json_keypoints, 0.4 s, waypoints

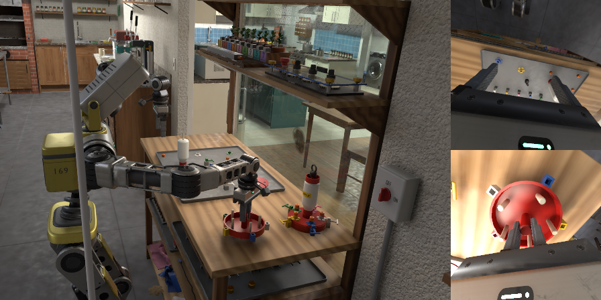R 544 -272 81, 0 0 -100, -79 -62 0, 22. L 330 232 267, 0 0 -100, 0 100 0, 110. Base. Camera 26 -1409 796, 33 88 -35, 94 -33 5
{"right": {"points": [543.0, -271.8, 201.1, 560.0, -259.1, 81.1, 527.1, -284.9, 81.0]}, "left": {"points": [330.4, 231.8, 387.2, 330.3, 296.8, 267.2, 330.5, 166.8, 267.2]}, "base": [0.0, 0.0, 0.000]}

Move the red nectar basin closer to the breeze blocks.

{"right": {"points": [538.2, -158.7, 200.9, 547.3, -145.9, 81.0, 529.2, -170.9, 80.9]}, "left": {"points": [330.4, 232.0, 387.1, 330.3, 296.9, 267.1, 330.4, 166.9, 267.1]}}
